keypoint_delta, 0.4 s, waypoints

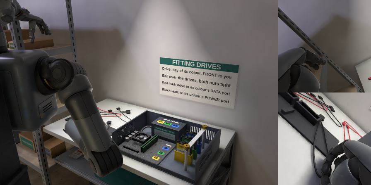R -223 626 1011, 0 100 0, 53 0 85, 0, tips 17 35 107, 25 55 108, 6 44 72, -13 41 64. L -509 108 1190, 5 97 25, -35 25 -90, 96, tips 17 13 122, 29 -106 123, 6 -107 125, -18 -107 121. Base. Camera 636, -1 34 94, 100 3 0

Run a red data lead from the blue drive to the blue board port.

R527385579502499493499499509t499495500i501508500m500500503r500499503 L500500500 B500500500
